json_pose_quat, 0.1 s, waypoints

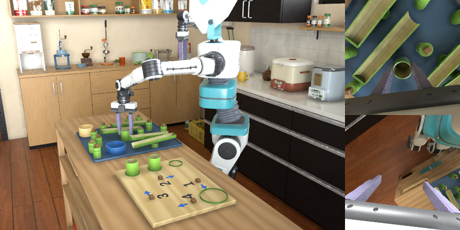R 299 -270 374, 0 0 -100, 0 100 0, 128. L 497 269 45, 0 0 -100, -100 -1 0, 51. Base. Camera -158 1857 656, 23 -93 -29, -97 -24 -1
{"right": {"position": [0.299, -0.270, 0.374], "rotation": [0.000, 0.000, 1.000, 0.000], "gripper": 0.128}, "left": {"position": [0.497, 0.269, 0.045], "rotation": [0.001, -0.711, 0.703, 0.002], "gripper": 0.051}, "base": [0.000, 0.000, 0.000]}

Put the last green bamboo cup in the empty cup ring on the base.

{"left": {"position": [0.495, 0.279, 0.085], "rotation": [-0.001, -0.709, 0.706, 0.000], "gripper": 0.046}}
